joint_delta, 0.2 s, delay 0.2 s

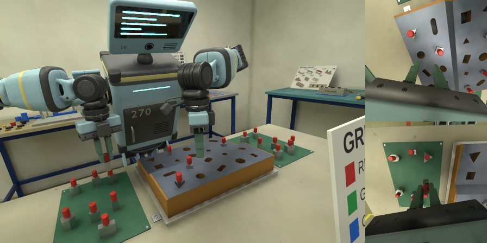R joints 131 59 -99 129 -81 89 -123, 389 -246 132, 0 0 -100, -21 98 0, 15. L joints 132 7 -105 76 -71 82 -53, 535 -4 142, 1 0 -100, -88 48 0, 34. Torso joints 422. Base. Camera 945 -258 378, -85 43 -29, 47 88 -7

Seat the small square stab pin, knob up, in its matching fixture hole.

R495314507464515456738496 L514681487691463486415500 T498 B500500500
